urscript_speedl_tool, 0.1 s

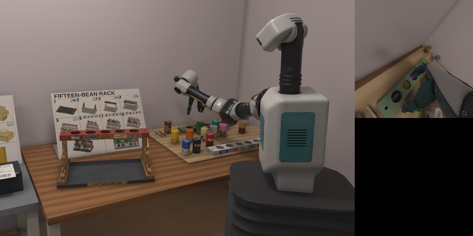R 116 490 1816, -8 100 2, 66 4 75, 91, tips 15 -6 124, 23 100 126, 6 100 125, -10 40 66, -22 39 60. Base. Camera 612, 1 28 96, 100 -4 0

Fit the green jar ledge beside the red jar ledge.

speedl(in_tool([-0.040, 0.207, 0.097, -0.16, 0.07, 0.71]), a=5)
rq_move(14)
set_thumb([0.000, 0.000, 0.000])
set_index([0.000, 0.000, 0.000])
set_middle([0.000, 0.000, 0.000])
set_ring([0.000, 0.000, 0.000])
set_little([0.000, 0.000, 0.000])
set_base([0.000, 0.000, 0.00])
